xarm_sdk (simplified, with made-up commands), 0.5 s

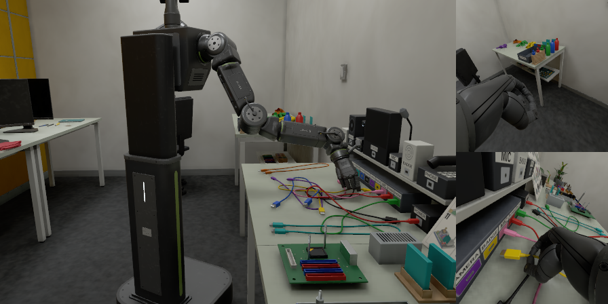R 65 -739 18, 13 -35 -93, -94 -35 0, 0, tips 15 33 90, 16 44 92, 5 37 55, -8 34 50, -18 34 45. L 419 303 261, 4 -50 -87, -100 -9 0, 0, tips 14 -36 90, 16 -46 92, 5 -37 57, -8 -35 51, -18 -34 46. Base. Camera -1089 -880 404, 85 47 -22, 48 -88 -1
right.set_servo_cartesian([65.1, -739.4, 18.0, -179.9, -22.0, -69.6])
right.set_gripper_position(0)
right.move_thumb(15.0, 32.9, 90.2)
right.move_index(15.9, 44.3, 91.9)
right.move_middle(5.2, 36.7, 55.0)
right.move_ring(-8.3, 34.0, 49.9)
right.move_little(-17.9, 33.7, 45.0)
left.set_servo_cartesian([419.5, 302.6, 261.4, 179.8, -29.9, -84.6])
left.set_gripper_position(0)
left.move_thumb(14.5, -36.2, 89.8)
left.move_index(16.3, -45.7, 91.6)
left.move_middle(5.5, -36.5, 57.4)
left.move_ring(-8.4, -34.9, 51.3)
left.move_little(-18.3, -33.8, 46.4)
base.move(0.0, 0.0, 0.0)

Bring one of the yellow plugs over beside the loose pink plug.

right.set_servo_cartesian([106.6, -699.9, 49.3, -179.7, -28.6, -45.2])
right.move_thumb(17.9, 51.2, 78.0)
right.move_index(19.9, 26.6, 77.6)
right.move_middle(5.2, 37.7, 53.0)
right.move_ring(-8.3, 35.0, 47.9)
right.move_little(-17.9, 34.7, 43.0)
left.set_servo_cartesian([419.2, 303.1, 261.4, 179.8, -29.9, -84.6])
left.move_thumb(14.7, -38.2, 88.5)
left.move_index(16.4, -44.3, 90.8)
left.move_middle(5.5, -36.6, 58.2)
left.move_ring(-8.5, -35.0, 51.1)
left.move_little(-18.0, -33.8, 46.4)
base.move(-0.1, 0.0, 0.0)
